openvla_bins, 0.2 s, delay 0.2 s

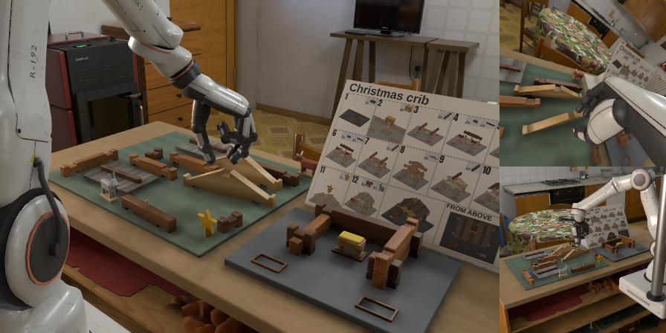R -61 -27 1036, -2 92 39, 94 -11 31, 28, tips 22 42 176, 33 91 178, 9 92 178, -14 57 94, -30 56 85. Base. Camera 502, 1 -92 -39

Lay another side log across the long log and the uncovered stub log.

99 123 151 129 107 119 53 128 128 128 128 128 128 128 128 128 128 128 128 128 128 128 128 128 128
